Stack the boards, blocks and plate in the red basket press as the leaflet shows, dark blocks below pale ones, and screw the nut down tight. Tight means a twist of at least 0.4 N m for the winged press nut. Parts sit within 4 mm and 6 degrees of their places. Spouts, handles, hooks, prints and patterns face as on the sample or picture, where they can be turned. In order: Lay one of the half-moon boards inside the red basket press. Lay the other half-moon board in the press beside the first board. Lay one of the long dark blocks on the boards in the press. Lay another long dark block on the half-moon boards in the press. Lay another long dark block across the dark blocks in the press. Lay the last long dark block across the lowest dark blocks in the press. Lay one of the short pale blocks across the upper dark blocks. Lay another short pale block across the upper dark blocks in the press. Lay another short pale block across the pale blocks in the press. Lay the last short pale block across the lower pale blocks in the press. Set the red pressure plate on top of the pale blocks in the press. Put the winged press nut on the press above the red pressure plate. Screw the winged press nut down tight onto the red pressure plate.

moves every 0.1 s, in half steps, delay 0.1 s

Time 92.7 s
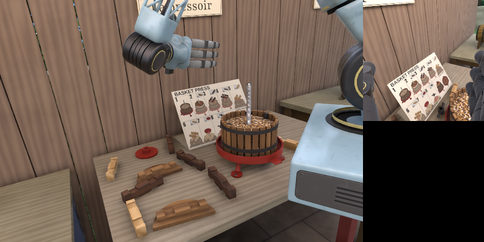C520 R503515458541507591589520458152t500408676i530590678m500590678r470590678e544417390

hold
Ri500503499r500503499
Ri500513494r500513494
Ri500520490r500520490
Ri500527483r500527483
Ri500521485r500521485
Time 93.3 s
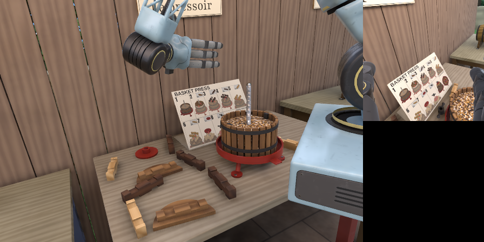C520 R503515458541507591589520458152t500407676i530611668m500590678r470611668e544418390

Ri500513490r500513490
Ri500507494r500507494
hold
hold
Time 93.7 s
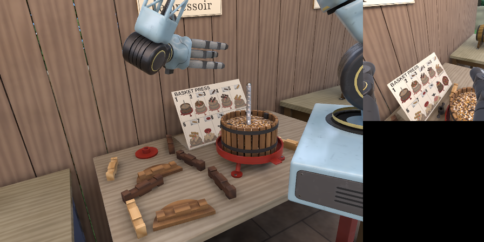C520 R503515458541507591589520458152t500407676i530624657m500590678r470624657e544418390

R498508499
R494520499
R485538499495512502500t500504500m500497500
R479554498488528505500t500507500m500493500
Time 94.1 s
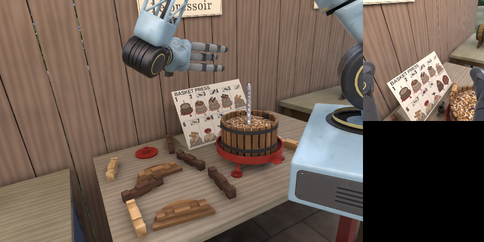C520 R502519458544509589587520455152t500409676i530625657m500589678r470625657e539420392

R476560499483542507500t500510500m500490500
R479556498482550509500t500510499m500490499
R480548499482554514500t500509499m500490499
R481542502483554516500t500508500m500490500
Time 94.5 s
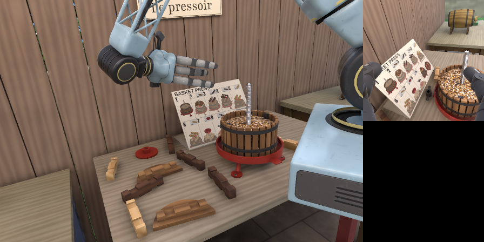C520 R498532457570523567565518426131t500421676i530625657m500576678r470625657e526431401

R483540503485554517500t500506500m500490500
R487540503487554518500t500506500m500490500
R487540505489554517500t500507500m500489500e482544558
R487540505491554518500t500508500m500489500
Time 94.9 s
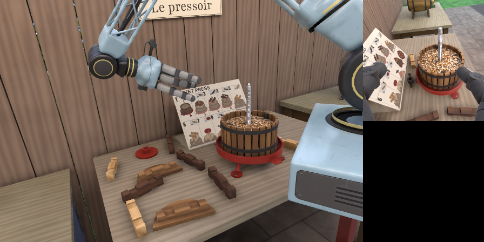C520 R494542457588540527523515404108t500429676i530625657m500561678r470625657e520440412

R489540504493554519500t500508499m500489500
R489540504497554521500t500508499m500489500
R489540504497556519500t500508500m500489500
R489540504499556520500t500509500m500488500
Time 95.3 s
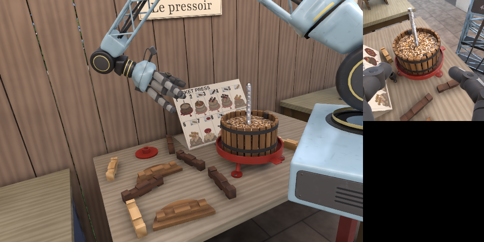C520 R491551456585552490481512403086t500438676i530625657m500548678r470625657e519448423

R491540505502556519500t500510500m500488500
R492540503503556517500t500510500m500488500
R492542503504558515500t500509500m500495500
R491542505505558513500t500510500m500495500
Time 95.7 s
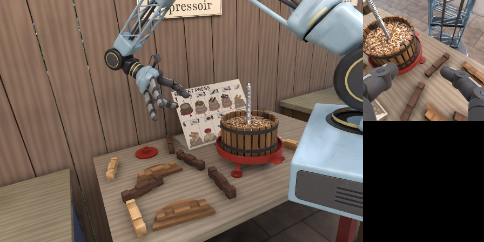C520 R488560456567562459442510419064t500449676i530625657m500536678r470625657e522453432

R492540503505558513500t500511500m500496500
R492540503507558512500t500511500
R492540503508558511500t500511500
R493540501508558511500t500507499i500497503m500487497r500497503
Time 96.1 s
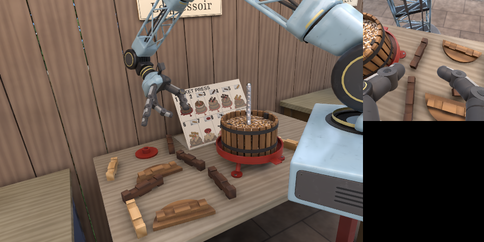C520 R486568456544568441416508446049t500460676i530625657m500533678r470625657e528454439

R492542503507558508500t500501500i500500501m500499500r500500501
R492542503507558508500t500502500m500503501
R490542502508560506500t500502500
R490540502506560505500
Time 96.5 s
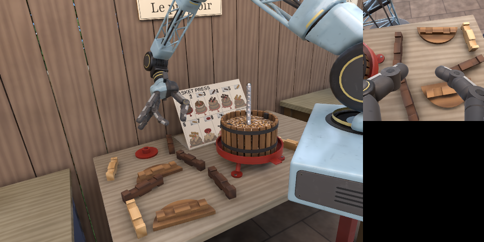C520 R482578457513572432401505486045t500464676i530624658m500532678r470624658e536452443

R492540503506560505500m500501500
R492540503507558504500i500501499r500501499
R491540500507558504500
R491542500505560503500
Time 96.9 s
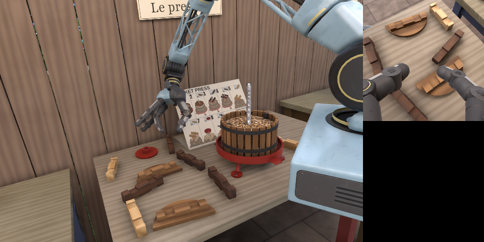C520 R479586457483575436404502528045t500465676i530624658m500533678r470624658e543449445

R490542502505560503500
R492540503505560503500
R492542498505558503500i500502498
R492548498506558501500r500502498e528492507
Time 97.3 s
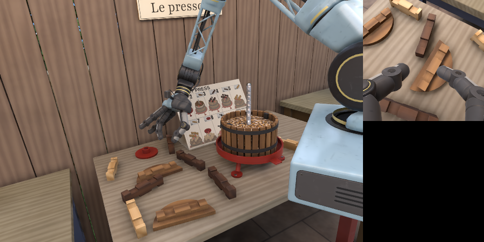C520 R475595459456576451425499566044t500465676i530623658m500533678r470623658e549446447

R489554495506556501500e524502514
R489558490506552501500
R495554488504536500500
R496542489503518499500
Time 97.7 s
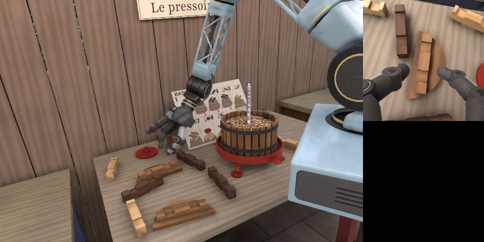C520 R472607458442576472453497588044t500465676i530623659m500533678r470623659e554450452

R496524494
R499508497500502500500
R501500498
hold
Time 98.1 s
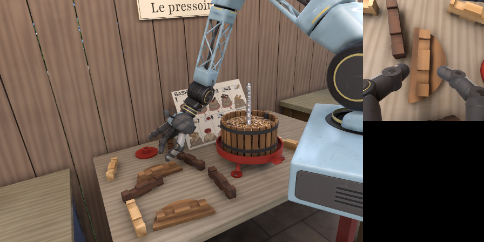C520 R472610457441576474456497590044t500465676i530623659m500533678r470623659e554452454

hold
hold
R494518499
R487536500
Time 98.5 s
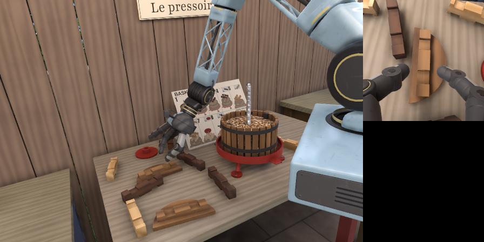C520 R471613457441576474456497590044t500465676i530623659m500533678r470623659e554453455

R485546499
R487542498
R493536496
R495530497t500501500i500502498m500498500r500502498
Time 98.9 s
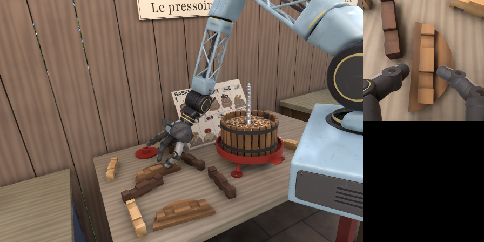C520 R469621457441576473456497590044t500465676i530623659m500533678r470623659e552461460

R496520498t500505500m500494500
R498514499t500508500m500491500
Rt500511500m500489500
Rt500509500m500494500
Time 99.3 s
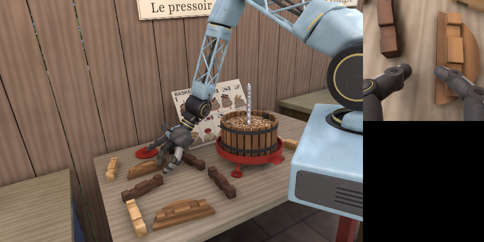C520 R468624457441576474456497590026t500473676i530622659m500523678r470622660e552465462

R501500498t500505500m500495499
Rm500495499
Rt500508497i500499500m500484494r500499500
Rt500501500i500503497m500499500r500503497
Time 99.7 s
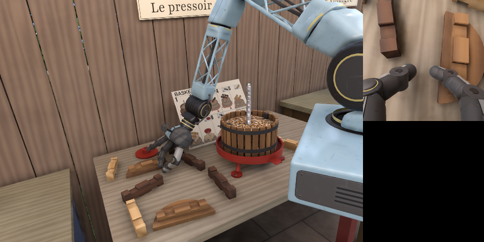C520 R468624457441576474456497590009t500479675i530619662m500512675r470619662e552465462

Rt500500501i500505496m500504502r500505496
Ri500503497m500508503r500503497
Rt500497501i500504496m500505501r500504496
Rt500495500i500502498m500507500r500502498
